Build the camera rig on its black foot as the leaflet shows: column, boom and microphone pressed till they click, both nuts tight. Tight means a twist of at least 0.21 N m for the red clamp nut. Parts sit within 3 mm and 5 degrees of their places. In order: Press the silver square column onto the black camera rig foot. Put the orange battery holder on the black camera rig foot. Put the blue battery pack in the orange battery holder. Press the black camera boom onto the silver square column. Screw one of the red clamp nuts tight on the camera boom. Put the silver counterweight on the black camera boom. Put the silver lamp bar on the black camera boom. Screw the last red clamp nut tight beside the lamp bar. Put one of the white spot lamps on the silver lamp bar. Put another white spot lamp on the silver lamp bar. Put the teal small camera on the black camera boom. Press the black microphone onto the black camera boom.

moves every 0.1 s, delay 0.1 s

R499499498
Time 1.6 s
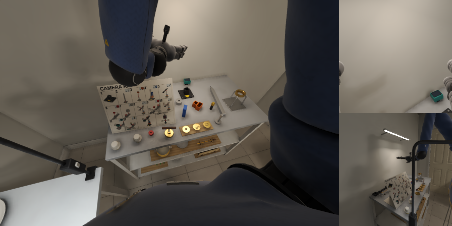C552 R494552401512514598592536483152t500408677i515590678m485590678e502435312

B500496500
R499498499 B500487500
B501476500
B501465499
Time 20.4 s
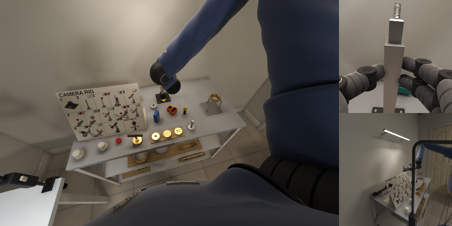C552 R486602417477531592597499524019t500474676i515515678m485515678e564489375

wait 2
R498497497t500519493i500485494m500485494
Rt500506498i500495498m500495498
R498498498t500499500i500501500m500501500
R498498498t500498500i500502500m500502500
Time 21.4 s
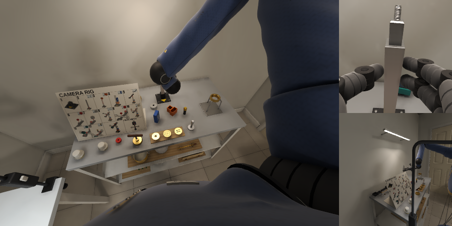C552 R486601418477531592597499524029t500469676i515520678m485520678e564490375

R499499496t500500501
Rt500503500
hold
hold
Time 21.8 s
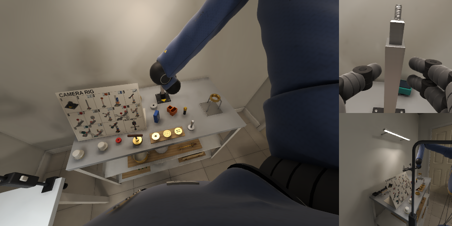C552 R486601418477531592597499524040t500468677i515530678m485530678e564490375

R500498492t500496500i500504500m500504500e495495499
R501497488499500500500t500488500i500512500m500513500e480486493
R501495484499502499500t500481500i500519500m500519500e459473488
R502494482498504499500e447467482
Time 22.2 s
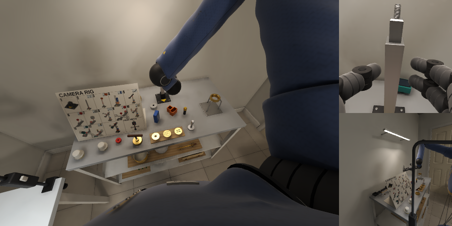C552 R487601414477532592597499524061t500457677i515541678m485541678e552483372

R502494483496507499500e447467478
R503496484494511498500e452468475
R503498484491515498500e458468471
R502500485489517499500m500501500e464466467
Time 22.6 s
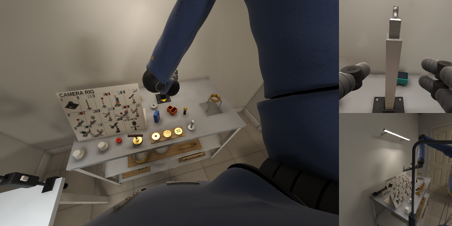C552 R489600408488539591599499514078t500449677i515549678m485549678e530468361

R502500487488517499500e473468468
R502502488488518500500e491479481
R502503489487518501500e506491493
R503505490487518502500
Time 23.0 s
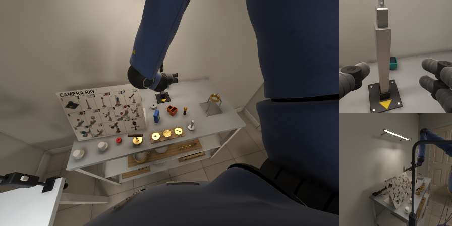C552 R491602403512555583599500485078t500449677i515550678m485550678e523458352

R504505491487518502500
R503505491487518503500
R503506491488518504500
R504507491488519505500
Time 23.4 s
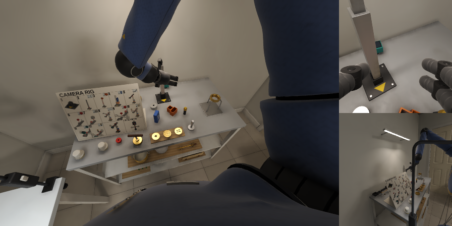C552 R493605398529570566591499460078t500449677i515550678m485550678e529458353

R504508492488519506500
R505508494489519507500e525509512
R505509494489519508500e526511512
R505510494490519509500e530514515
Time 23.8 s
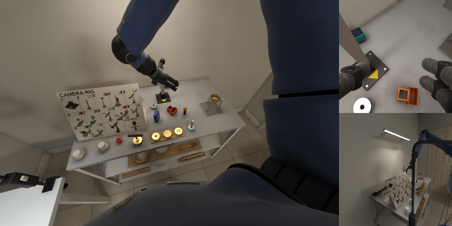C552 R496609396537581546579499438078t500449677i515550678m485550678e538462357

R505511494490520510500e534517517
R505511495491521511500e538520517
R504512495492521512500e546528521
R505513493492521513500e550531520
